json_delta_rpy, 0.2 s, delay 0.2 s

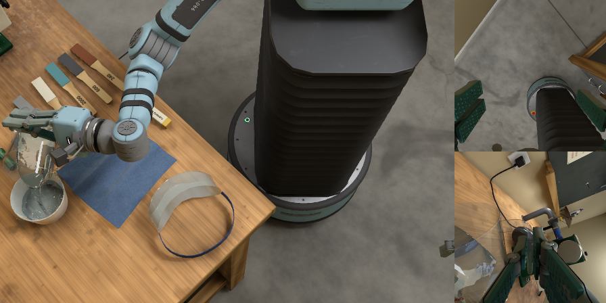R 323 -646 188, -22 -97 -13, -43 -2 90, 7. L 552 211 125, 0 0 -100, 0 -100 0, 120. Camera 769 -244 1096, -39 0 -92, -1 100 0

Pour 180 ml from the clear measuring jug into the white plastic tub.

{"right": {"position": {"x": 1.9, "y": -0.7, "z": 0.8}, "rotation": {"roll": -0.4, "pitch": 1.0, "yaw": 0.4}, "grip": 0.00}}
